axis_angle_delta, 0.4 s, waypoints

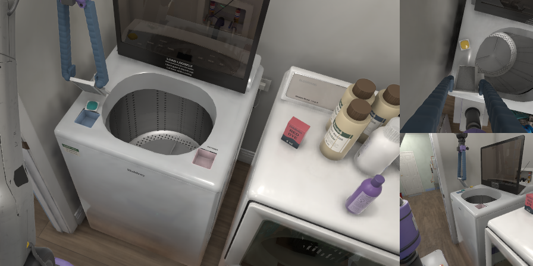R 691 135 133, -15 0 -99, -2 -100 0, 81. Camera -91 -329 985, 61 5 -79, 20 -98 9

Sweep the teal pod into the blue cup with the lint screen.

position: -2.2 0.0 -2.5; rotation: 0.16 -0.99 -0.06 0.3; gripper: 7.2
